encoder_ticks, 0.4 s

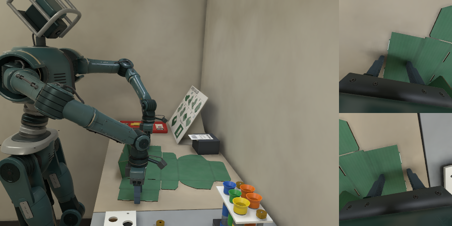R joints 85 47 -117 84 -88 58 -146, 488 -285 864, 0 5 -100, 5 -100 -5, 60. L joints 90 40 -123 93 -89 53 -126, 461 213 865, 0 -8 -100, 5 -100 8, 61. Torso joints 476. Base. Camera 617 -1209 1403, -3 97 -24, 100 5 5
3016,2579,722,3008,1050,2706,389,60,3067,2506,645,3104,1038,2653,619,61,476,0,0,2048

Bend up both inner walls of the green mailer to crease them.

3014,2569,726,3009,1050,2704,401,60,3066,2494,649,3107,1037,2655,636,61,475,0,0,2048
